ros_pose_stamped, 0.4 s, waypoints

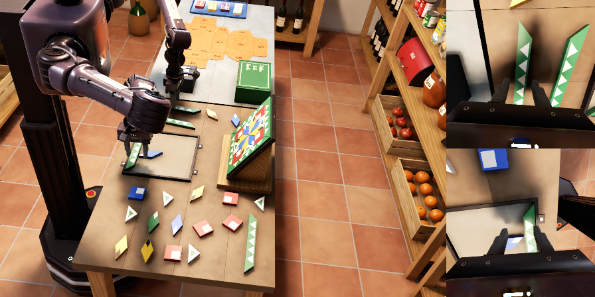R 241 -121 56, 0 -1 -100, -99 12 0, 50. L 344 222 42, 0 0 -100, -20 -98 0, 43. Base. Camera 475 -1185 1073, 5 74 -67, 100 0 7
right_pose: {position: {x: 0.2408, y: -0.1215, z: 0.0562}, orientation: {x: 0.665, y: -0.747, z: 0.003, w: 0.001}}
right_gripper: {position: 0.0501}
left_pose: {position: {x: 0.3437, y: 0.2225, z: 0.0423}, orientation: {x: 0.995, y: -0.099, z: 0.002, w: 0.001}}
left_gripper: {position: 0.0430}
base: {forward: 0.0000, left: 0.0000, turn_left: 0.000}

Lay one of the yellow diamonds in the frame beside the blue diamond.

right_pose: {position: {x: 0.2750, y: -0.2682, z: 0.0564}, orientation: {x: 0.626, y: -0.780, z: 0.000, w: 0.001}}
left_pose: {position: {x: 0.3436, y: 0.2211, z: 0.0428}, orientation: {x: 0.995, y: -0.099, z: 0.002, w: 0.001}}
base: {forward: -0.0001, left: -0.0001, turn_left: 0.000}
